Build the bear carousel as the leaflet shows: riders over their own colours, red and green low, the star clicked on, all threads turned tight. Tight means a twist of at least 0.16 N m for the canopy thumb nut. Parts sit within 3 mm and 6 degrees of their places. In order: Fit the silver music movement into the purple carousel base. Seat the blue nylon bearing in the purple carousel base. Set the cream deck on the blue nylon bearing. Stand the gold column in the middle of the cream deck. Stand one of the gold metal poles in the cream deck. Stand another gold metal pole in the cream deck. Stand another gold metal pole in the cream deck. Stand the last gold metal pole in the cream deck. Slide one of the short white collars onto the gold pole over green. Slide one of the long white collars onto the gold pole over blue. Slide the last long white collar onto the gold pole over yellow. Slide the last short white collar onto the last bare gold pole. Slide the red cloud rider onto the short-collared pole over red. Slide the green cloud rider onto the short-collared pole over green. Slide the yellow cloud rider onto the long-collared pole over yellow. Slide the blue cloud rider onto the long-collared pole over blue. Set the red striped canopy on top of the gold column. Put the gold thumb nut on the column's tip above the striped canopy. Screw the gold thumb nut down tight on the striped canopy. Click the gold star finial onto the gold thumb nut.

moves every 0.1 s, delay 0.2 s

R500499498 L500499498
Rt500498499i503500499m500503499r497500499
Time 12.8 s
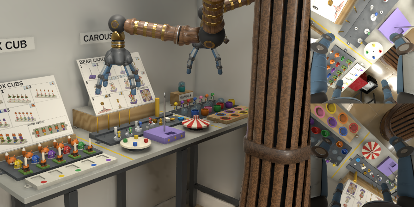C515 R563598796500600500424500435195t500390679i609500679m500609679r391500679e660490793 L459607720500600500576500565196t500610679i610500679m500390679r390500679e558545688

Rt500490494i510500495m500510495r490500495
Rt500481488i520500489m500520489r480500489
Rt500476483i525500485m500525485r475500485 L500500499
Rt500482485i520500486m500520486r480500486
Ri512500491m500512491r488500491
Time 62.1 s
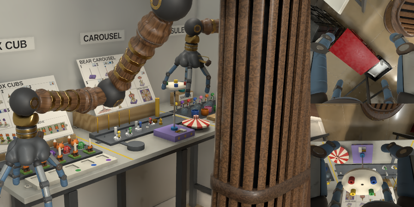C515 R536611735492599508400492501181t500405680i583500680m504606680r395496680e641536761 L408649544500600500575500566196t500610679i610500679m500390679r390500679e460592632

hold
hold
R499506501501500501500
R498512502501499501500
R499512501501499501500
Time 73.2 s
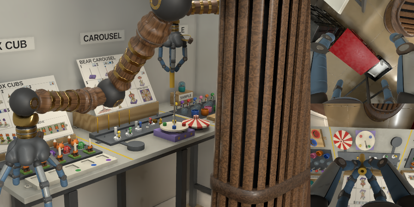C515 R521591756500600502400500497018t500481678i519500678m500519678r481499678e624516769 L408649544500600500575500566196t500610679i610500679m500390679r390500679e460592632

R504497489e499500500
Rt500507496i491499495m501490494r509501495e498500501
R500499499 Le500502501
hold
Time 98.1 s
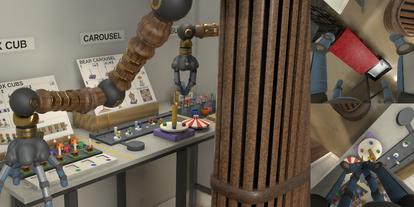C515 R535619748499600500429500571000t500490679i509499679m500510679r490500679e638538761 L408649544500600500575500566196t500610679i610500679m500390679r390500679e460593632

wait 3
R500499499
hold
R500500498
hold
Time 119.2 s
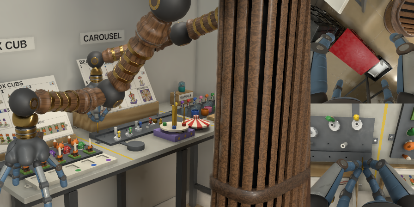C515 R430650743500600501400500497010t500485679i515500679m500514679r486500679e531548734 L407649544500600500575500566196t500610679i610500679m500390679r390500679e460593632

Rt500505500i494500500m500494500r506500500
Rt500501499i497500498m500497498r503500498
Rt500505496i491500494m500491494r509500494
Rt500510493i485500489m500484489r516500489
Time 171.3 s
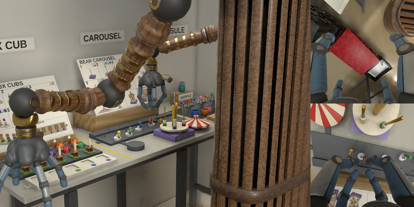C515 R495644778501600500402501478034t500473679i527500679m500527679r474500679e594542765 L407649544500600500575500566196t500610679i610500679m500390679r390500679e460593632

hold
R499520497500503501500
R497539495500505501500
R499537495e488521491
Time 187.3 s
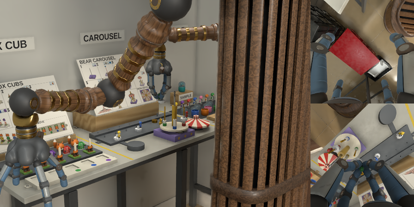C515 R505623752499600501424499565011t500484679i513500679m501515679r486500678e608544765 L408649544500600500575500566196t500610679i610500679m500390679r390500679e460592632

R503498500500502500500
hold
hold
R500505490
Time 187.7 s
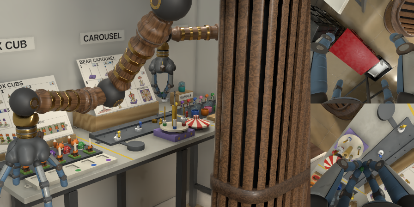C515 R508622753499600500430500572011t500484679i513500679m501515679r486500678e612544765 L408649544500600500575500566196t500610679i610500679m500390679r390500679e460592632

R500511482
R500511486500500501500
R501508495
R501506500
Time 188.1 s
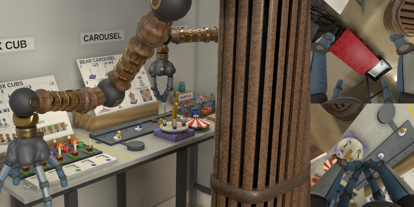C515 R508624750499600500430500571011t500484679i513500679m501515679r486500678e611546764 L408649544500600500575500566196t500610679i610500679m500390679r390500679e460592632

R501505500
R500505499
R500504499
R501502499
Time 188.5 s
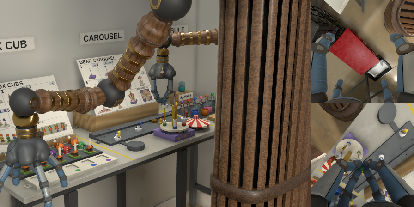C515 R508628749499600500430499572011t500484679i513500679m501515679r486500678e612548763 L408649544500600500575500566196t500610679i610500679m500390679r390500679e460592632

hold
hold
Ri485498491m499484491
R501501500
R501508499
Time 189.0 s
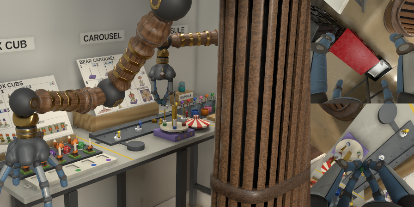C515 R507629749499600500430499571011t500484679i513500679m501515679r486500678e612549763 L408649544500600500575500566196t500610679i610500679m500390679r390500679e460592632

R501517499501501501500e499507498
R501529499e499513495
R501535500e498517493
R502526499e497513494
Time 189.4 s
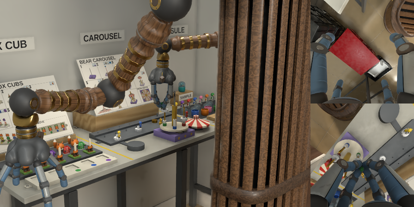C515 R507635749498600501431498572011t500484679i513500679m500515679r486500678e612551762 L408649544500600500575500566196t500610679i610500679m500390679r390500679e460592632

R501512499t500508496i489499494m499488494r510501495
R501504499t500503499i496500498m500496498r503500498
R501501499t500499500i501500500m500501500r499500500
Rt500499500i501500500m500501500r499500500
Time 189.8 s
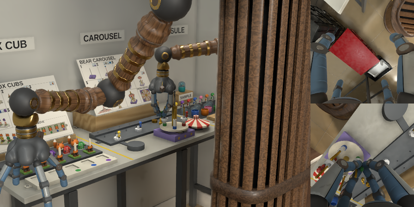C515 R508645749498600500431498572011t500484679i513500679m500515680r486500678e611556760 L408649544500600500575500566196t500610679i610500679m500390679r390500679e460592632

Rt500498500i502500500m500502500r498500500
Rt500497500i502500500r498500500
Rt500494499i507500499m500507499r494500499
Rt500493500i507500500m500506499r494500500
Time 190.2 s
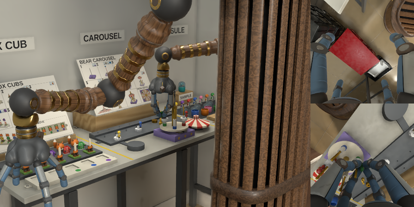C515 R508645749498600501431498572016t500482679i515500679m500517680r483500679e611556760 L408649544500600500575500566196t500610679i610500679m500390679r390500679e460592632

Rt500496500m500505499
Rt500499500m500502500
Rt500501500
hold
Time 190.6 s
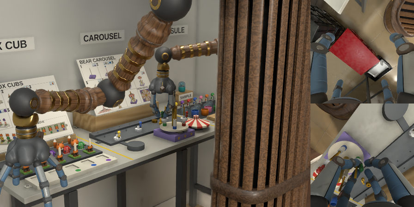C515 R508645749498600501431498572027t500476679i521500679m500523679r478500678e611556760 L408649544500600500575500566196t500610679i610500679m500390679r390500679e460592632

hold
R501488499
R501477499t500497500i504500500m500503500r497500500
R501471500t500496500r496500500
R500471499m500503500e497485507
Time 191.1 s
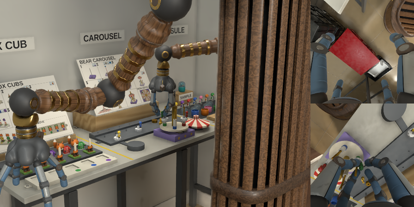C515 R508641749498600501431498572027t500477679i522500679m500523679r477500678e612556760 L408649544500600500575500566196t500610679i610500679m500390679r390500679e460592632

R495477497500501500500
R488487493500503500500
R479496489500509499500
R470503485500515499500
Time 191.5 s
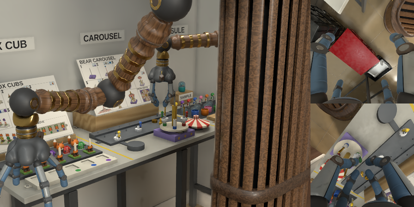C515 R506631748497600501432498573034t500473679i526500679m500526679r474500678e611550763 L408649544500600500575500566196t500610679i610500679m500390679r390500679e460593632

R463509481500518500500e458513493
R459512480500520500500e454514490
R458514479500521500500e453517486
R458516479500522500500e454517483
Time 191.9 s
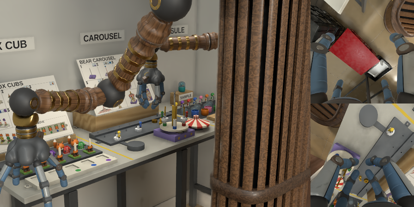C515 R492633741499600501450499587034t500473679i526500679m500526679r473500678e597554761 L407649544500600500575500566196t500610679i610500679m500390679r390500679e460592632

R459517479500522500500e456516481
R460517480500521501500e458514480
R463518482501520501500e462513480
R467517484501518501500e466511480
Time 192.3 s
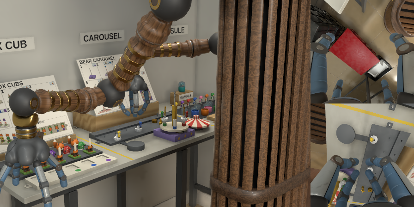C515 R473641732501600500482500598034t500473679i526500679m500526679r473500678e577561754 L407649544500600500575500566196t500610679i610500679m500390679r390500679e460592632

R476515487500512501500e475509483
R485512492500507502500e484506488
R494507497
R500502500
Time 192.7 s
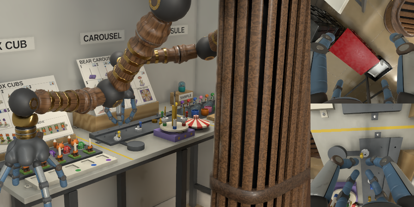C515 R459648726502600500505500600034t500473679i526500679m500526679r474500678e561566745 L407649544500600500575500566196t500610679i610500679m500390679r390500679e460592632

hold
hold
hold
hold
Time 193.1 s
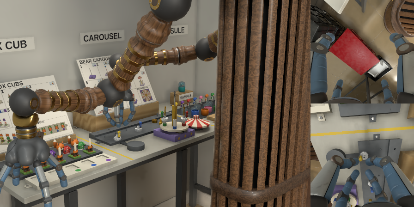C515 R458649725500600500507500600034t500473679i526500679m500526679r473500678e560567744 L408649544500600500575500566196t500610679i610500679m500390679r390500679e460592632

hold
R501499501
hold
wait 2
R502511495501497500500
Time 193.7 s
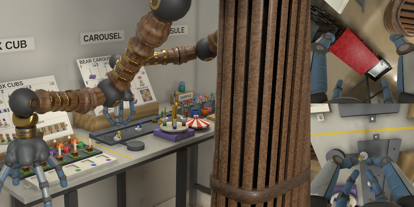C515 R458649726500600500506500600034t500473679i526500679m500526679r473500678e560567744 L407649544500600500575500566196t500610679i610500679m500390679r390500679e460592632

R502522491501493500500
R501524492
R501520497
R502514500e497503497
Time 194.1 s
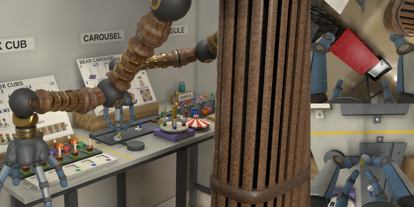C515 R458656723501600501500499600034t500473679i526500679m500526679r473500678e560569743 L407649544500600500575500566196t500610679i610500679m500390679r390500679e460592632

R502507501
R501502501
R501500500
hold
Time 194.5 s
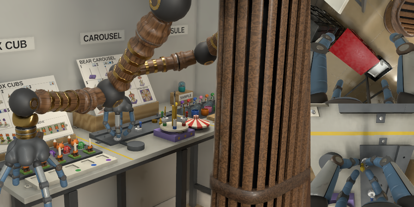C515 R458661723500600501500499600034t500473679i526500679m500526679r473500678e559571741 L407649544500600500575500566196t500610679i610500679m500390679r390500679e460593632

Rt500503500i497500500m500497500r502500500
Rt500505500i495500500m500495500r504500500
Rt500505500
Rt500505500i494500500m500495500r504500500
Rt500505500i494500500m500495500r504500500
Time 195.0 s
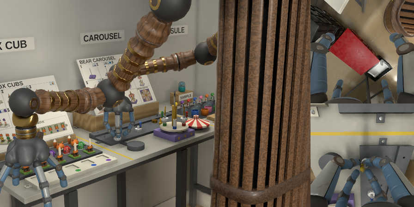C515 R458661723500600501500499600028t500476679i523500679m500524679r476500679e559571741 L407649544500600500575500566196t500610679i610500679m500390679r390500679e460592632

Rt500505500i494500500m500495500r504500500
Rt500505500i494500500m500494500r505500500
Rt500505500i494500500m500494500r505500500
Rt500501500i494500499m500499499r505500500
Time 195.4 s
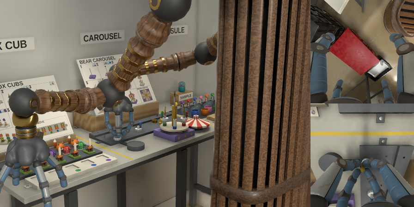C515 R458661723500600501500499600016t500482679i517500679m500518679r480500679e559571741 L407649544500600500575500566196t500610679i610500679m500390679r390500679e460592632

Ri499500499r505500500
Rt500500499r505500500
Rt500503499i496500498m500497499r501500499
Rt500507497i489499495m500491496r506500496
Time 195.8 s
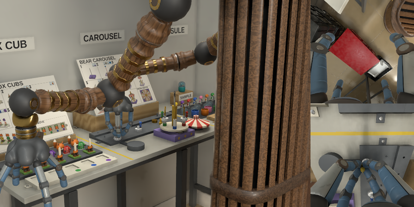C515 R458661723500600501500499600015t500483680i515500680m500518679r485500679e559571741 L407649544500600500575500566196t500610679i610500679m500390679r390500679e460592632

Rt500509496i485499493m500487494r509500494
Rr510500494
Ri487500493
hold
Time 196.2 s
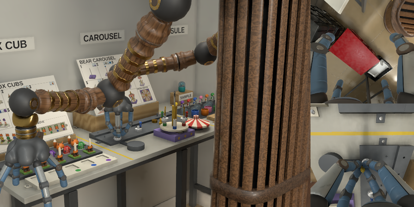C515 R458662723500600501500499600012t500485679i513500679m499516679r485500679e559571741 L407649544500600500575500566196t500610679i610500679m500390679r390500679e460592632

hold
R503488500
R505476502500498500500
R510471507500488500500
R517473510499477500500t500509495i486500492m501486493r512499493e512482518
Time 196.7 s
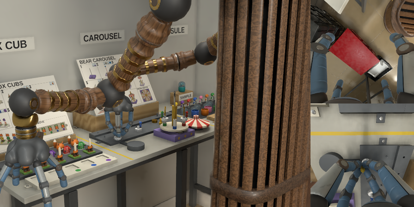C515 R458660723500600501500499600012t500485679i513500679m499516679r486500678e560570741 L407649544500600500575500566196t500610679i610500679m500390679r390500679e460592632

R522475513499472500500t500510494i484500491m502485492r513499492e516479521
R524477515500470499500t500511494i483500490m502484491r514500492e518479520
R525479516500469499500e519481518
R526480516499469499500e521481517
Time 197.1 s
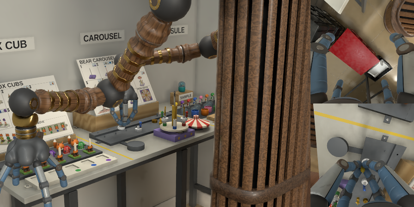C515 R465648727499600501472499596012t500485679i513500679m499516679r486500678e566563749 L407649544500600500575500566196t500610679i610500679m500390679r390500679e460592632

R527481517499470499500e522481516
R527482517499470499500e521480515
R527483517500470499500e523478515
R527484518500470499500e523479513
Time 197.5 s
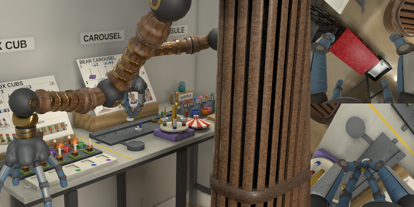C515 R475639735500600501431499573012t500485679i513500679m499516679r486501678e577555757 L407649544500600500575500566196t500610679i610500679m500390679r390500679e460592632

R528485518499470499500e524480512
R528484518499470499500e524480511
R528485518500470499500e524481509
R528485518500470499500e524479508
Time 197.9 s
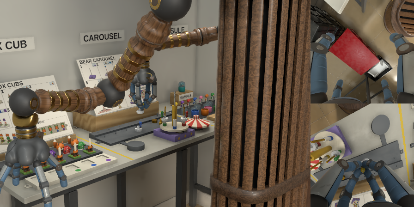C515 R487632743500600500406499534012t500485679i513500679m499516679r486501678e589546764 L407649544500600500575500566196t500610679i610500679m500390679r390500679e460592632

R528486518500470499500e524479507
R529487518500470499500e525480506
R529488518500470500500e525482504
R528488518500470500500e526482503
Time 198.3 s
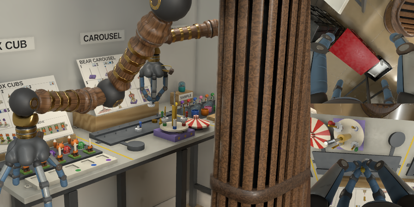C515 R499626751500600501401500488012t500485679i513500679m499516679r486501678e601536767 L408649544500600500575500566196t500610679i610500679m500390679r390500679e460592632

R528490518500471499500e524483502
R528493518500473499500i484501491r514499492e523485501
R523499513499482500500
R516503509500492500500
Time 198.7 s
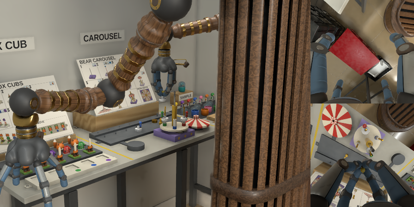C515 R512621759500600501417500445012t500485679i513500679m499516679r486501678e613528769 L408649544500600500575500566196t500610679i610500679m500390679r390500679e460592632

R508503504500497499500
R502501501t500509495i486501492m503486492r511499493
Rt500507496i488501494m503488494r509499495
hold
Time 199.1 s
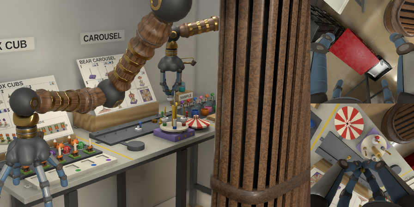C515 R519622764500600500428500431012t500485679i513500679m499516679r486500678e620526768 L408649544500600500575500566196t500610679i610500679m500390679r390500679e460593632

hold
hold
hold
R500499498
hold
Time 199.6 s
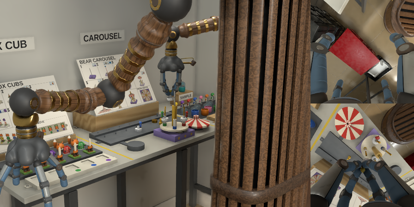C515 R519622764500600500428500431012t500485679i513500680m500516679r486500678e620526768 L408649544500600500575500566196t500610679i610500679m500390679r390500679e460593632

hold
hold
R510505499500501502500
R518511499499501503500
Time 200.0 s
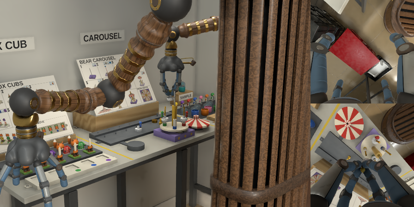C515 R519622764500600500428501431012t500485679i513500680m500516679r486500678e620526768 L408649544500600500575500566196t500610679i610500679m500390679r390500679e460593632

R515511500
R506508500
R501506499
R499505499
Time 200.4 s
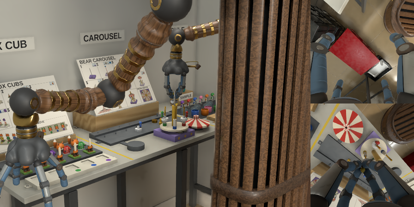C515 R524626764498600499427498431012t500485679i513500680m500516679r486500678e626529767 L408649544500600500575500566196t500610679i610500679m500390679r390500679e460593632

R500505499i487502493m503488493
R501504499
R501502499
R501500499
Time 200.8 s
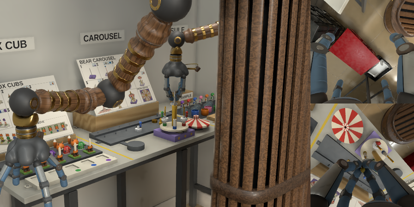C515 R523629764498600499427498431012t500485679i513500680m500516679r486500678e626531767 L407649544500600500575500566196t500610679i610500679m500390679r390500679e460593632

hold
hold
R501508500
R501517500500501501500e498509498
R501520499e497510498
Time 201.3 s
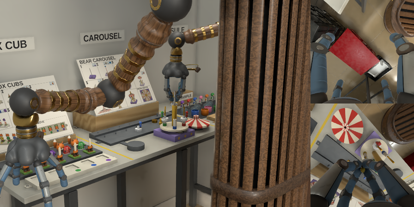C515 R524629764498600499427498431012t500485679i513500680m500516679r486500678e626531766 L408649544500600500575500566196t500610679i610500679m500390679r390500679e460593632

R501518499
R501514499t500508496i485502492m503486493r510500495
R500508500t500506497i489501494m502490495r508500496
R500503499t500502499i496501498m501496498r503500499
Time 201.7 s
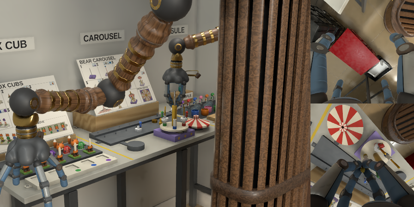C515 R524638764497600499427497432012t500485679i513500680m500516679r486500678e625535766 L408649544500600500575500566196t500610679i610500679m500390679r390500679e460592632

Rt500499500i501500500m500501500r499500500
R501500499t500499500i502500500m500502500
Rt500498500i502500500m500502500r498500500
Rt500498500i503500500m500502500r498500500
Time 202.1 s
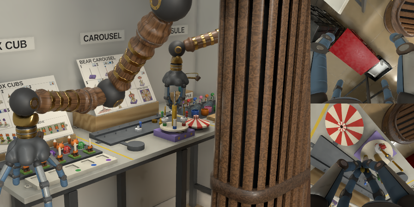C515 R524640764497600499427497432013t500484679i514500680m500517679r485500679e625537765 L408649544500600500575500566196t500610679i610500679m500390679r390500679e460592632

Rt500494500i507500500m500506500r494500500
Ri510500499m501507499
Ri507500499
Ri503500500m500501500r497500500
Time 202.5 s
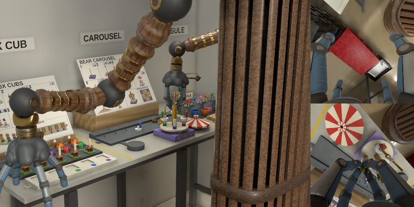C515 R524640764497600499427497432018t500482679i516500680m499519679r483500679e625537765 L408649544500600500575500566196t500610679i610500679m500390679r390500679e460592632

hold
hold
R500488499
R500478499t500498500i502500500m500502500r497500501
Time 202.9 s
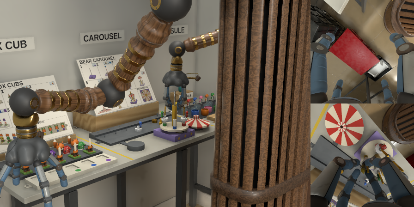C515 R524640764497600499427497432028t500477679i524500679m500524679r478500679e625537765 L408649544500600500575500566196t500610679i610500679m500390679r390500679e460592632

R499477501t500496499i504500499m500503500r496500500
R496481504500501500500i503500500
R488489510500505500500m500502500e485495504
R478497516500510499500i501500500e475501504
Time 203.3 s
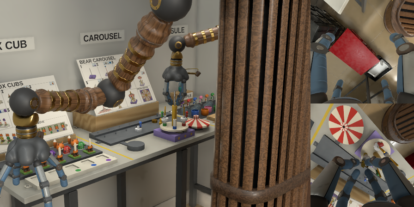C515 R523633764497600500427497432030t500475679i524500679m500525679r476500679e626533766 L408649544500600500575500566196t500610679i610500679m500390679r390500679e460592632

R468505518500516499500e465509503
R460511516500519500500e457512502
R456515509500520500500e452516499
R455516502501521499500
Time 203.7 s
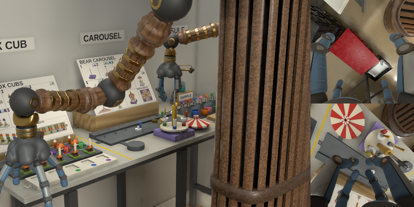C515 R514631771498600499417498444034t500473678i526500679m500526679r474500679e617534767 L408649544500600500575500566196t500610679i610500679m500390679r390500679e460592632

R456519492501522499500
R458520484501521500500
R463519479501520501500e460517490
R470518476501518500500
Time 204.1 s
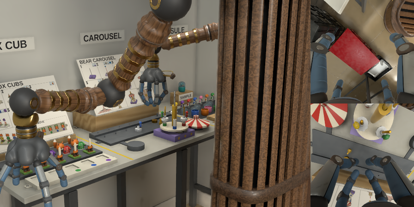C515 R494639772500600499404499473034t500473678i527500679m500526679r473500679e595541766 L407649544500600500575500566196t500610679i610500679m500390679r390500679e460592632

R479516480501513500500
R488513485501507501500
R495506492
hold
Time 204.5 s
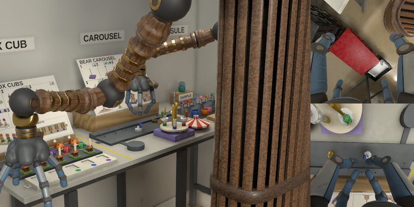C515 R480647763501600499400501499034t500473678i527500679m500526679r473500679e581548761 L407649544500600500575500566196t500610679i610500679m500390679r390500679e460593632

hold
hold
R506512499500499500500
R510524498500498500500
